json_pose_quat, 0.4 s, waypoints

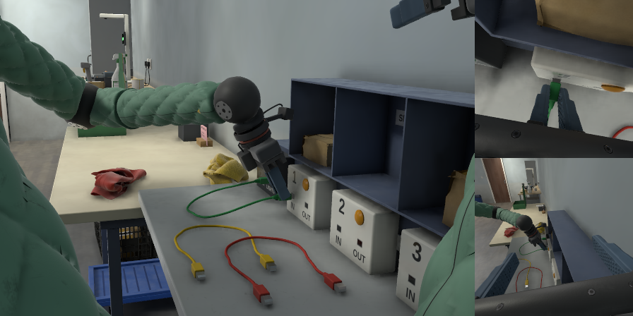R 603 -311 374, 34 93 -16, 93 -31 20, 110. L 690 130 51, 45 -8 -89, -19 -98 -1, 14. Camera 175 -656 327, 46 86 -22, 89 -46 1
{"right": {"position": [0.603, -0.311, 0.374], "rotation": [0.315, -0.579, -0.497, -0.565], "gripper": 0.110}, "left": {"position": [0.690, 0.130, 0.051], "rotation": [0.019, 0.967, -0.094, 0.235], "gripper": 0.014}}

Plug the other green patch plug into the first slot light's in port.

{"right": {"position": [0.603, -0.310, 0.374], "rotation": [0.315, -0.579, -0.497, -0.564]}, "left": {"position": [0.702, 0.128, 0.050], "rotation": [0.020, 0.966, -0.093, 0.239], "gripper": 0.000}}
